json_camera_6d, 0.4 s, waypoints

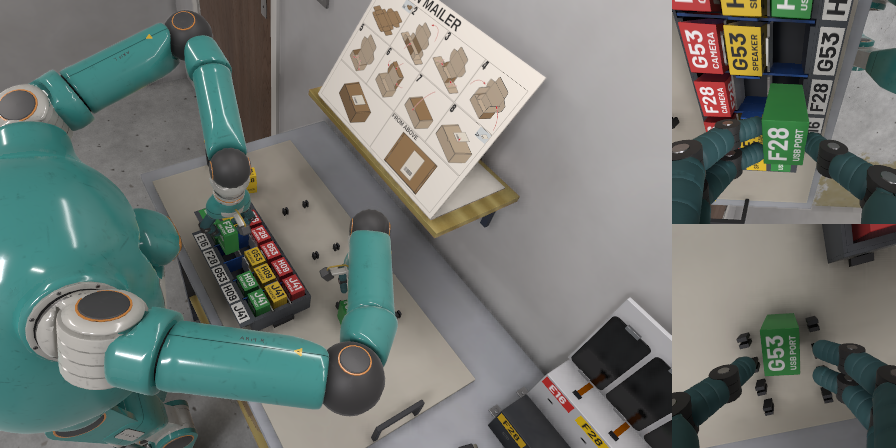R 39 159 1051, -9 64 76, -33 -74 58, 45, tips 0 -31 145, 12 30 147, -12 31 146. L -239 8 1075, -22 46 86, -85 34 -40, 28, tips 0 23 145, 12 -22 146, -12 -22 147. Base. Camera 990, 10 -65 -76
{"right": {"position": [0.039, 0.159, 1.051], "rotation": [-0.939, 0.200, -0.278, -0.331, -0.743, 0.582], "gripper": 0.045, "thumb": [0.000, -0.031, 0.145], "index": [0.012, 0.030, 0.147], "middle": [-0.012, 0.031, 0.146]}, "left": {"position": [-0.239, 0.008, 1.075], "rotation": [0.475, 0.821, -0.316, -0.853, 0.341, -0.395], "gripper": 0.028, "thumb": [0.000, 0.023, 0.145], "index": [0.012, -0.022, 0.146], "middle": [-0.012, -0.022, 0.147]}, "base": [0.000, 0.000, 0.000]}

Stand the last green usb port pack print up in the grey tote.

{"right": {"position": [0.037, 0.167, 1.056], "rotation": [-0.939, 0.196, -0.283, -0.332, -0.737, 0.590], "gripper": 0.045, "thumb": [0.000, -0.031, 0.145], "index": [0.012, 0.031, 0.147], "middle": [-0.012, 0.031, 0.146]}, "left": {"position": [-0.243, 0.013, 1.087], "rotation": [0.462, 0.826, -0.322, -0.860, 0.331, -0.388], "gripper": 0.013, "thumb": [0.000, 0.011, 0.141], "index": [0.012, -0.012, 0.143], "middle": [-0.012, -0.012, 0.144]}, "base": [0.000, 0.000, 0.000]}
